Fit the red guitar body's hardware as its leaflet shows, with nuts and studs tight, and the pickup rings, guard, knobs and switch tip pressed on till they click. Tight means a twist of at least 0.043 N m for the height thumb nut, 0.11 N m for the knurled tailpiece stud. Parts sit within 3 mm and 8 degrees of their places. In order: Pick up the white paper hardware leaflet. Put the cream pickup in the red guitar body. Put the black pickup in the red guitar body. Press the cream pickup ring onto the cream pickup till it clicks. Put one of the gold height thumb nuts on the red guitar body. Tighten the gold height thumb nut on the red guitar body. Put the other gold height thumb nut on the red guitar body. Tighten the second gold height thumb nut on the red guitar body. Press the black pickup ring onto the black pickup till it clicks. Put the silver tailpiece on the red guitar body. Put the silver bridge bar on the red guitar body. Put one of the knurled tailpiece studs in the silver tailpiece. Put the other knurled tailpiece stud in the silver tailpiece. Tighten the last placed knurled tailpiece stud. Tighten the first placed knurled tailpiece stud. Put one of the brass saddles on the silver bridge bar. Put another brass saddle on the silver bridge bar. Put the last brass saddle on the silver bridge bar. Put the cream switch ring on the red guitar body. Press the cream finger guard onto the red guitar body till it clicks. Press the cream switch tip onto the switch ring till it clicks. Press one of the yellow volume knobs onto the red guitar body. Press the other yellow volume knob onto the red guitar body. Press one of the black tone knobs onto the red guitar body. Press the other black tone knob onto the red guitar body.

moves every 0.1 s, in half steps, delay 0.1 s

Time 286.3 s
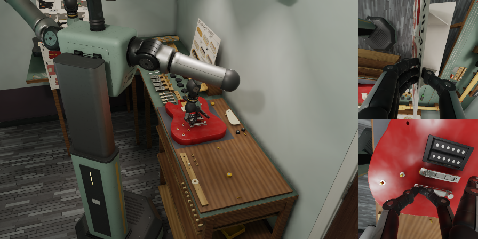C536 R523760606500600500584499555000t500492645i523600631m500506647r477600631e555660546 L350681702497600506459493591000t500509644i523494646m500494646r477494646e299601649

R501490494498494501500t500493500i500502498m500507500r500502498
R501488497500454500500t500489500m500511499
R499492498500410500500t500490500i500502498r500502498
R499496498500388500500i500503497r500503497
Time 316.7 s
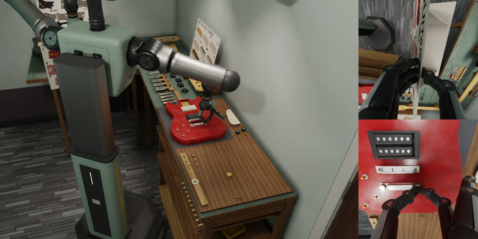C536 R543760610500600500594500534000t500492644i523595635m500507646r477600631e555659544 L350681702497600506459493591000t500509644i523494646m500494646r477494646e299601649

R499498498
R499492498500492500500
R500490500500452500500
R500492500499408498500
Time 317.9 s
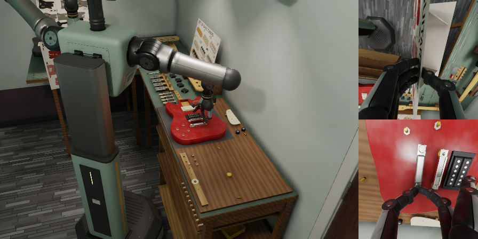C536 R543759611500600500447500585000t500492644i523595635m500507646r477600631e555657544 L351681702497600506459493591000t500509644i523494646m500494646r477494646e299601649

R498498497500382500500
R499498496499382498500
R499498496499382498500
R499498496499382498500
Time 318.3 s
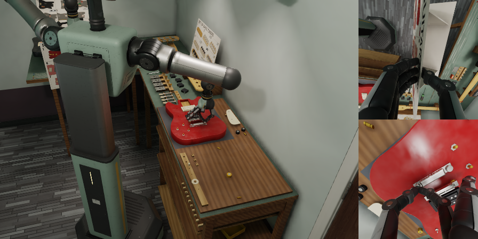C536 R543759610500600500401500513000t500492644i523595635m500507646r477600631e556657544 L351681702497600506459493591000t500509644i523494646m500494646r477494646e299601649

R499500496500380500500
R501500497500380500500
R502498499499380498500
R501498497499380498500
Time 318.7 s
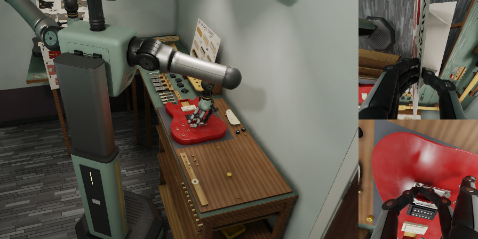C536 R543759610500600500428500431000t500492644i523595635m500507646r477600631e556656544 L351681702497600506459493591000t500509644i523494646m500494646r477494646e299601649

R501500497500384500500
R501500497500380500500
R501498497499380498500
R501498497499382498500
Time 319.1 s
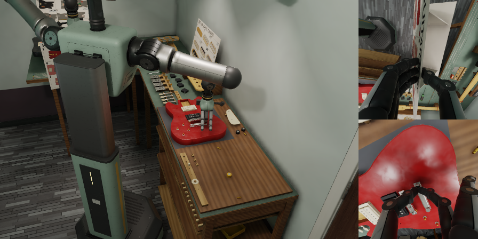C536 R543759610500600500508500400000t500492644i523595635m500507646r477600631e556656544 L351681702497600506459493591000t500509644i523494646m500494646r477494646e299601649

R500498500500382500500
R500498500500380500500
R499498498500380500500
R499500498500390500500
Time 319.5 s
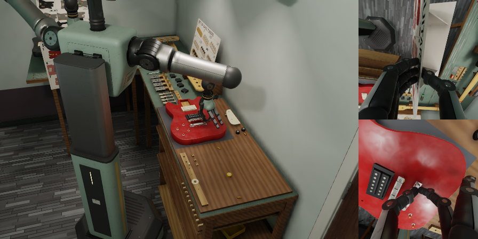C536 R543759610500600500582500443000t500492644i523595635m500507646r477600631e556655545 L351681702497600506459493591000t500509644i523494646m500494646r477494646e299601649

R499506498500430500500
R499512498500482500500
R499508498500544500500
R501504497500594500500
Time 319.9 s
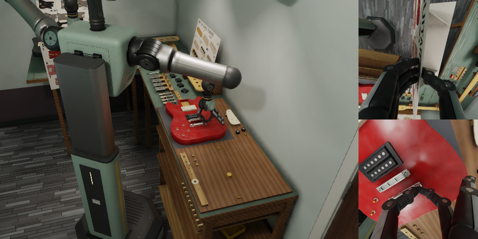C536 R543760610500600500597500475000t500492644i523595635m500507646r477600631e556656545 L351681702497600506459493591000t500509644i523494646m500494646r477494646e299601649

R499504496500616500500
R499504496500620500500
R501504497500618500500e501502504
R501504497500620500500
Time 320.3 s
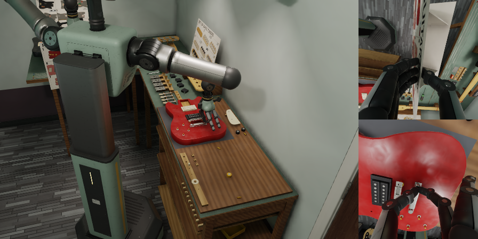C536 R543760610500600500547500412000t500492644i523595635m500507646r477600631e556656545 L350681702497600506459493591000t500509644i523494646m500494646r477494646e299601649

R501504497502622499500
R501504497502622499500
R501504497500622500500
R501504497500622500500
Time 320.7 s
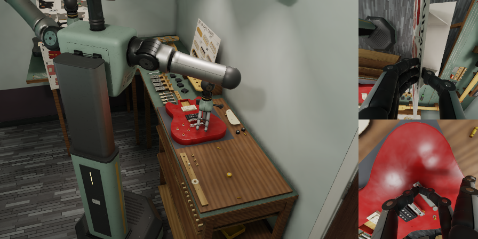C536 R543760610500600500461501408000t500492644i523595635m500507646r477600631e556656545 L350681702497600506459493591000t500509644i523494646m500494646r477494646e299601649

R499504498501620502500
R499504498501620502500
R499504498500620500500
R501504497500620500500
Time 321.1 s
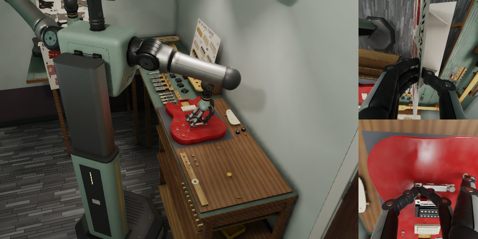C536 R543760610500600500404500471000t500492644i523595635m500507646r477600631e556657545 L350681702497600506459493591000t500509644i523494646m500494646r477494646e299601649

R502504499501622502500
R502504499501620502500
R502504499500622500500
R502504499500622500500
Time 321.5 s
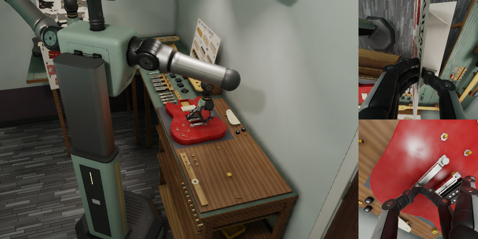C536 R543760611500600500418500557000t500492644i523595635m500507646r477600631e555658545 L350681702497600506459493591000t500509644i523494646m500494646r477494646e299601649

R502504496501620502500
R502502496503622501500
R502502496500620500500
R502504496500620500500
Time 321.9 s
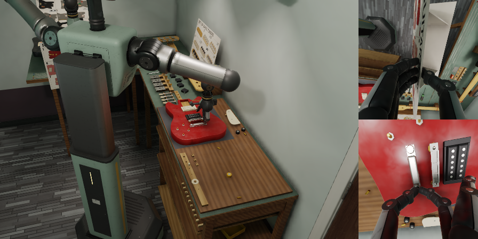C536 R543760611500600500493500600000t500492644i523595635m500507646r477600631e555659544 L350681702497600506459493591000t500509644i523494646m500494646r477494646e299601649

R502504496500618500500
R499504496501618502500
R499504496503622501500e500500500
R499504496502614499500
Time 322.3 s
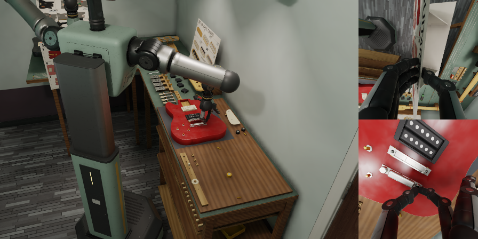C536 R544760610500600500572500569000t500492644i523595635m500507646r477600631e555660544 L350681702497600506459493591000t500509644i523494646m500494646r477494646e299601649

R499502498500572500500
R500502500500526500500
hold
hold
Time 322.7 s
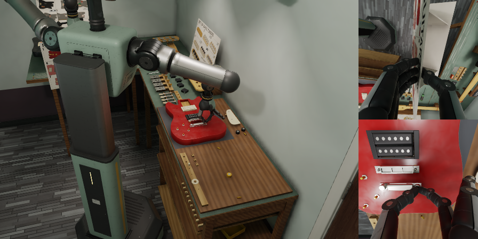C536 R543760610500600500594500533000t500492644i523595635m500507646r477600631e555660544 L351681702497600506459493591000t500509644i523494646m500494646r477494646e299601649

R499498498
R499492498500494500500
R499492498500454500500
R500492500500412500500
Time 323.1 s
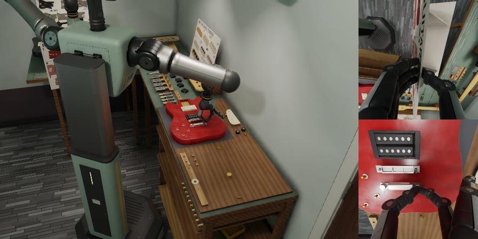C536 R543759611500600500592500539000t500492644i523595635m500507646r477600631e555660544 L351681702497600506459493591000t500509644i523494646m500494646r477494646e299601649

R499496498500392500500
R499498498500388500500
R497498499500386500500
R497498499500384500500
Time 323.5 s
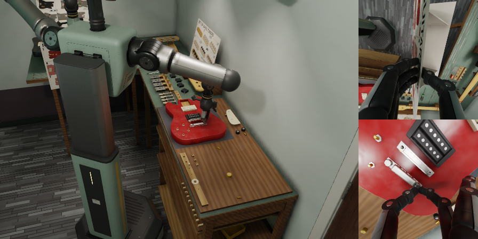C536 R543759611500600500536500593000t500492644i523595635m500507646r477600631e555659544 L351681702497600506459493591000t500509644i523494646m500494646r477494646e299601649

R498500497499386498500
R498500497499388498500
R498498497500386500500
R498498497500388500500
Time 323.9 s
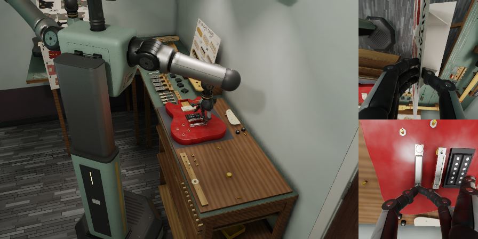C536 R543759611501600500463500593000t500492644i523595635m500507646r477600631e555658544 L351681702497600506459493591000t500509644i523494646m500494646r477494646e299601649

R498498497500386500500
R498500497499386498500
R499500498499388498500
R499500498500386500500
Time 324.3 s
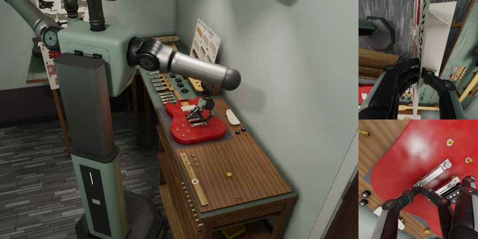C536 R543759610501600500403500525000t500492644i523595635m500507646r477600631e556657544 L351681702497600506459493591000t500509644i523494646m500494646r477494646e299601649

R501498497500386500500
R501498494499388498500
R499498496499388498500
R499500496500396500500
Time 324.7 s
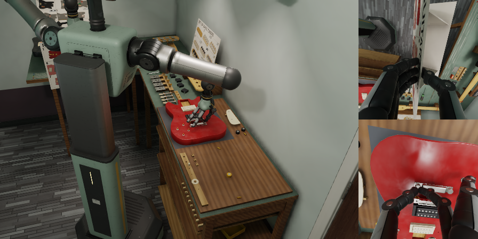C536 R543759610500600500412500452000t500492644i523595635m500507646r477600631e556657544 L351681702497600506459493591000t500509644i523494646m500494646r477494646e299601649

R501506497500432500500
R500510500500482500500
R497508499500540500500
R497504499500586500500
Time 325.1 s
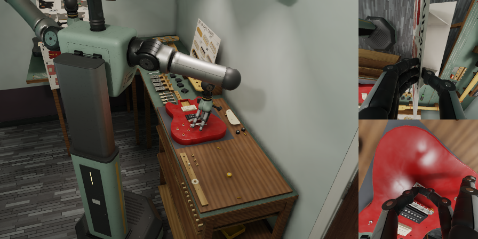C536 R543760610500600500441500419000t500492644i523595635m500507646r477600631e556657545 L351681702497600506459493591000t500509644i523494646m500494646r477494646e299601649

R497504499500606500500
R498504501503608501500
R500504500503608501500
R500504500501608502500
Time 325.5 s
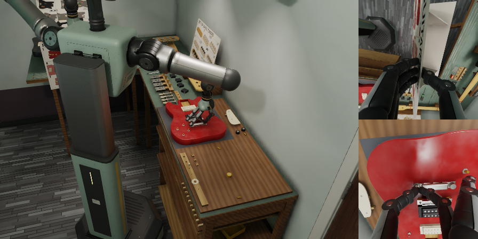C536 R543760610500600500402501481000t500492644i523595635m500507646r477600631e555658544 L350681702497600506459493591000t500509644i523494646m500494646r477494646e299601649

R500504500501612502500
R503504501500612500500
R503504501500610500500e501504504
R502504499500612500500
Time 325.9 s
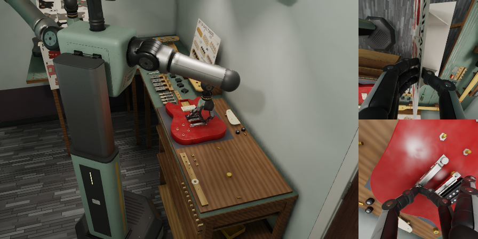C536 R543760611500600500418500558000t500492644i523595635m500507646r477600631e555659544 L350681702497600506459493591000t500509644i523494646m500494646r477494646e299601649

R502504496500610500500
R499504496501610502500
R499504496503610501500
R499502496500610500500
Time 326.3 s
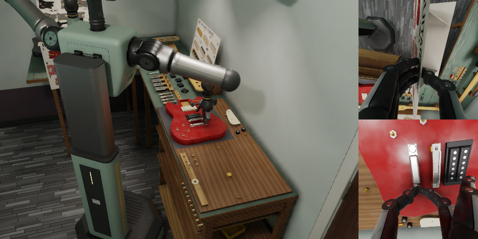C536 R543760611500600500485500599000t500492644i523595635m500507646r477600631e555659545 L351681702497600506459493591000t500509644i523494646m500494646r477494646e299601649

R501502497500612500500
R501504497501600502500
R499504496501566502500
hold
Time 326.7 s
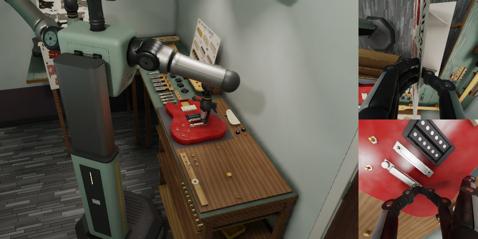C536 R544760611500600500556500583000t500492644i523595635m500507646r477600631e555660544 L351681702497600506459493591000t500509644i523494646m500494646r477494646e299601649

R497502499500506500500
hold
hold
R497496499i500504497
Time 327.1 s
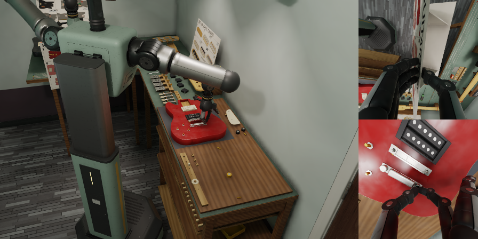C536 R544760611500600500560500580000t500492644i523595635m500507646r477600631e555660544 L351681702497600506459493591000t500509644i523494646m500494646r477494646e299601649

R496490498500492500500t500498501m500501500
R498488497500452500500t500492501m500506500r500501499
R499490498500408500500t500489500i500504496m500510500r500502498
R498496497500388500500i500504496m500509500
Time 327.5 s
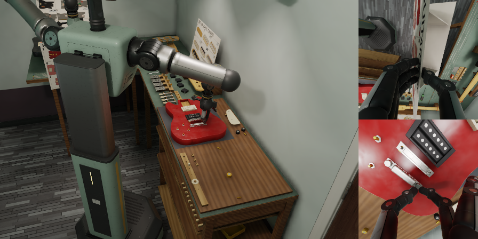C536 R543759611500600500540500592005t500488645i523599633m500510646r477600631e555659544 L351681702497600506459493591000t500509644i523494646m500494646r477494646e299601649

R498498497500380500500t500494500r500503497
R499498498500382500500i500502498
R497498499500382500500
R496500498499382498500
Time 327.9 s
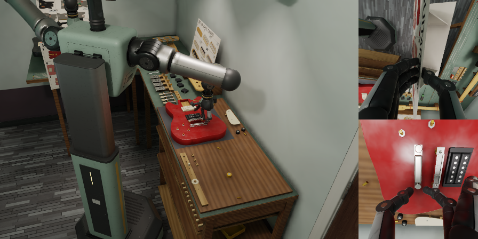C536 R543758611500600500465500594019t500481645i523598633m500517646r477600631e555658544 L351681702497600506459493591000t500509644i523494646m500494646r477494646e299601649

R498500497499382498500i500506495r500504497
R498498497500382500500i500506495
R499498496500384500500i500506495r500502498
R499500496500380500500i500502498
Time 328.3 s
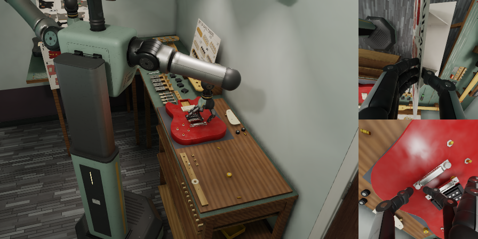C536 R543758610500600500402500521020t500481645i523601631m500518646r477603629e556657544 L351681702497600506459493591000t500509644i523494646m500494646r477494646e299601649

R501500497500384500500i500501499
R501498497499384498500i500501499
R501498497499382498500i500502498
R499498496500384500500
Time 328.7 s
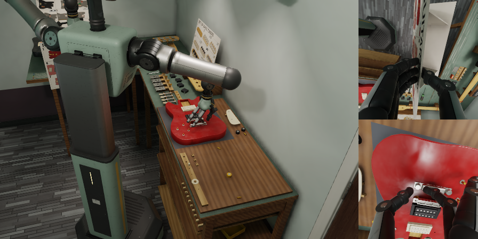C536 R543758610500600500421500438020t500481645i523601631m500518646r477603629e556657544 L351681702497600506459493591000t500509644i523494646m500494646r477494646e299601649

R501498497500384500500
R501498497500382500500
R501500497499386498500
R501502497496404498500
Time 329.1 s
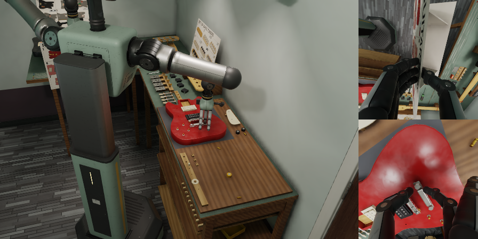C536 R543758610500600500485500401020t500481645i523601631m500518646r477603629e556656544 L351681702497600506459493591000t500509644i523494646m500494646r477494646e299601649

R500504500493426497500
R500504500491436497500
R498506501491440497500
R498510501496464498500
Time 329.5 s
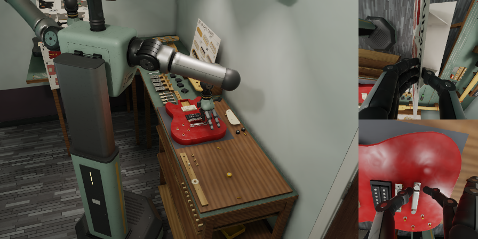C536 R543759610503600495551494414020t500481645i523601631m500518646r477603629e556659547 L351681702497600506459493591000t500509644i523494646m500494646r477494646e299601649

R499514498499488498500
R499510496
R498504497500500500500
hold
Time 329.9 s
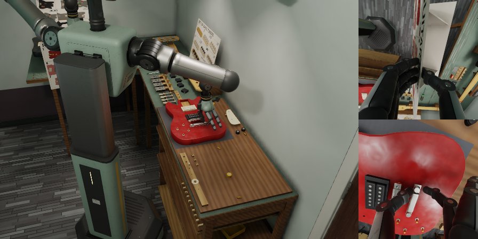C536 R543762610505600494560493420020t500481645i523601631m500518646r477603629e555662549 L351681702497600506459493591000t500509644i523494646m500494646r477494646e299601649

R499498498
hold
hold
hold
